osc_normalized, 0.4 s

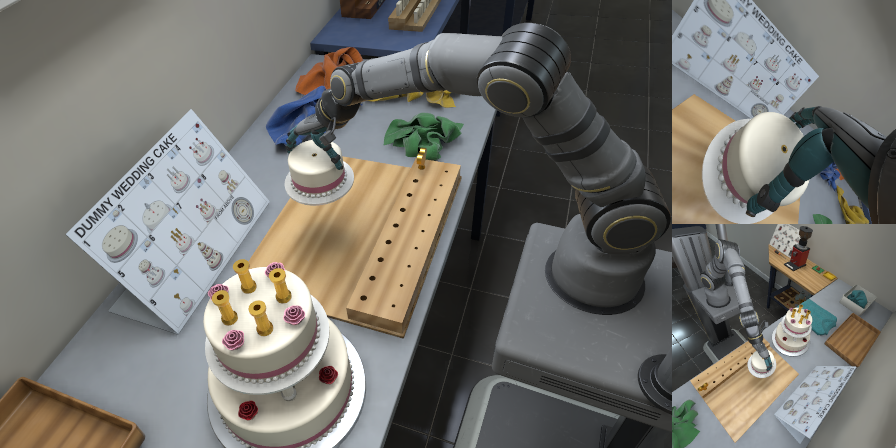R 600 -65 259, 0 0 -100, 99 -16 0, 81, tips 12 -21 98, 18 97 99, 3 96 101. Base. Camera 142 634 902, 37 -60 -71, -90 -42 -11

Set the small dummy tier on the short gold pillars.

[-0.101, 0.442, 0.279, 0.000, 0.000, 0.000, -1.00, 0.006, -0.004, -0.007, 0.000, 0.000, 0.000, 0.000, 0.000, 0.000, 0.000, 0.000, 0.000]
